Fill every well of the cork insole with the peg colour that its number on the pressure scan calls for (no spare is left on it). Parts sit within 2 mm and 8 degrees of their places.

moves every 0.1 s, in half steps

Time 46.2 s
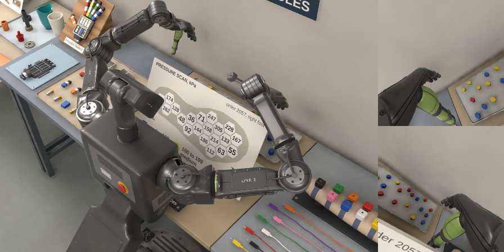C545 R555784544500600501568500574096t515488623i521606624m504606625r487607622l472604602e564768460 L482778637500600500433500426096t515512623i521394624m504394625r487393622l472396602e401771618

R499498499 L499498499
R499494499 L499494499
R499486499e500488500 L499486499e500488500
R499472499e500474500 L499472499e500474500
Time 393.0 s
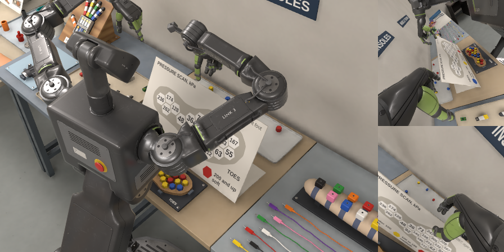C545 R502754561485598490562517576038t515520624i523573625m506573625r490540566l479539560e546714491 L434751618500600500416500554063t515506624i515401626m506456574r490460566l478461560e359729596

hold
hold
hold
hold
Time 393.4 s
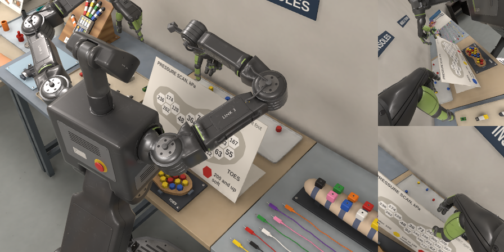C545 R502754561485598490562517576038t515520624i523573625m506573625r490540566l479539560e546714491 L434751618500600500416500554063t515506624i515401626m506456574r490460566l478461560e359729596

done
